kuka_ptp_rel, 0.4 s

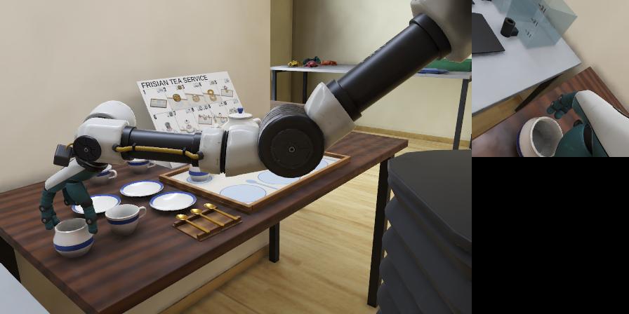R joints 47 3 51 -7 -60 16, 684 -287 59, 0 0 -100, 96 -27 0, 78, tips 15 0 125, 24 93 126, 6 93 126, -10 40 66, -21 39 60. Torso joints 330. Base. Camera 335 377 396, 4 -95 -30, -100 -4 -2

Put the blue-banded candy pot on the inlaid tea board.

PTP_REL {A1 0.12, A2 0.00, A3 -0.28, A4 -0.01, A5 0.15, A6 0.02}
GRIP(70.7)
SET_thumb({thumb_x 0.0, thumb_y 4.0, thumb_z 0.0})
SET_index({index_x 0.0, index_y -3.2, index_z 0.0})
SET_middle({middle_x 0.0, middle_y -5.2, middle_z 0.0})
